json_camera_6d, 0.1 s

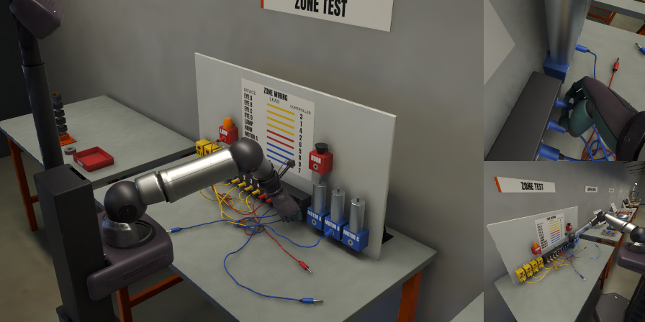R 187 204 1888, 18 56 81, 59 60 -54, 2, tips 15 35 105, 18 58 108, 6 45 62, -10 43 56, -22 42 51. Base. Camera 1077, -2 -89 -45
{"arm": {"position": [0.187, 0.204, 1.888], "rotation": [0.788, -0.573, 0.224, 0.589, 0.599, -0.542], "gripper": 0.002, "thumb": [0.015, 0.035, 0.105], "index": [0.018, 0.058, 0.108], "middle": [0.006, 0.045, 0.062], "ring": [-0.010, 0.043, 0.056], "little": [-0.022, 0.042, 0.051]}, "base": [0.000, 0.000, 0.000]}

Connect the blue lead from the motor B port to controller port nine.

{"arm": {"position": [0.185, 0.203, 1.889], "rotation": [0.784, -0.577, 0.228, 0.596, 0.597, -0.537], "gripper": 0.000, "thumb": [0.019, 0.053, 0.095], "index": [0.023, 0.038, 0.095], "middle": [0.006, 0.045, 0.062], "ring": [-0.010, 0.043, 0.055], "little": [-0.022, 0.042, 0.050]}, "base": [0.000, 0.000, 0.000]}
